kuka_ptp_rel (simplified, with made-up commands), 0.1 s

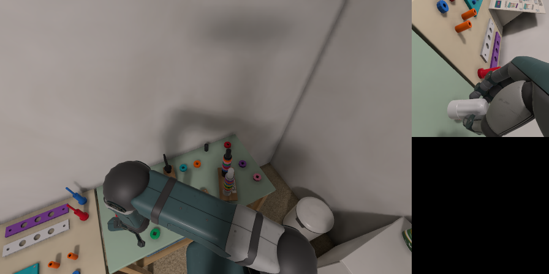R joints -63 70 103 -36 -36, 318 486 134, 40 1 -91, -1 100 1, 19, tips 15 30 124, 24 65 125, 6 64 125. Torso joints 850. Base. Camera 15 164 1055, 62 -8 -78, -12 -99 0

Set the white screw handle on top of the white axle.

PTP_REL {A1 1.73, A2 -2.55, A3 4.07, A4 -1.49, A5 0.02}
GRIP(5.0)
